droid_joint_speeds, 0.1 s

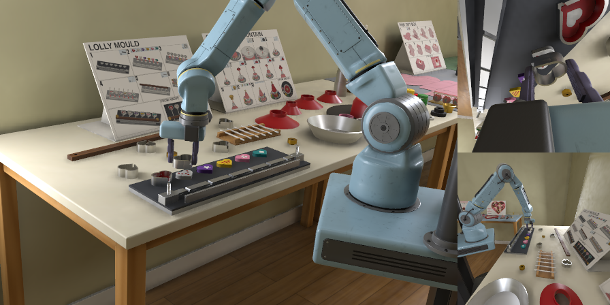R joints 24 40 32 117 -48 39 -76, 509 1 844, 0 0 -100, 98 19 0, 46. Torso joints 490. Base. Camera 145 1149 1303, 22 -91 -34, -96 -26 7

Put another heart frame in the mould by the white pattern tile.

[0.00, 0.03, -0.04, 0.03, -0.03, -0.08, 0.04, 0.47, 0.000, 0.000, 0.000, 0.00]
